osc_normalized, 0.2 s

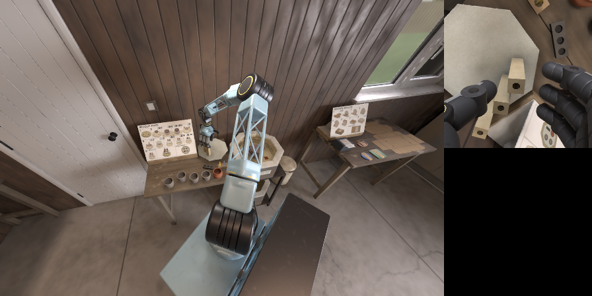R 606 -484 203, 1 -1 -100, -15 99 -1, 53, tips 0 -39 176, 30 37 178, 0 37 178, -30 37 178. Base. Head -52 46. Camera -12 139 1031, 43 -55 -72, -79 -61 0

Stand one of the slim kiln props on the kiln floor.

[0.049, 0.004, -0.142, -0.001, -0.001, -0.021, 0.40, 0.000, 0.000, 0.000, 0.000, 0.000, 0.000, 0.000, 0.000, 0.000, 0.000, 0.000, 0.000, 0.000, 0.000, 0.000, 0.000, 0.000]
